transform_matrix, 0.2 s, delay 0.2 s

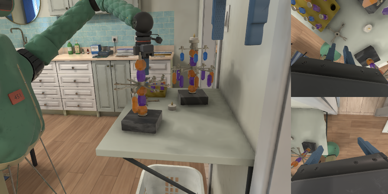R 730 -448 325, 0 0 -100, 0 -100 0, 110. L 630 136 149, 0 -1 -100, 29 -96 1, 26. Base. Camera 552 -799 345, 8 94 -32, 99 -9 -4
right matrix: 1.000 0.001 -0.001 0.730 0.001 -1.000 0.003 -0.448 -0.001 -0.003 -1.000 0.325; gripper: 0.110
left matrix: 0.957 0.289 -0.001 0.630 0.289 -0.957 -0.007 0.136 -0.003 0.007 -1.000 0.149; gripper: 0.026
base: 0.000 0.000 0.000

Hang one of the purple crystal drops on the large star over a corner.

right matrix: 1.000 0.001 -0.001 0.731 0.001 -1.000 0.001 -0.447 -0.001 -0.001 -1.000 0.326
left matrix: 0.903 0.430 0.008 0.665 0.430 -0.903 -0.001 0.213 0.007 0.005 -1.000 0.121
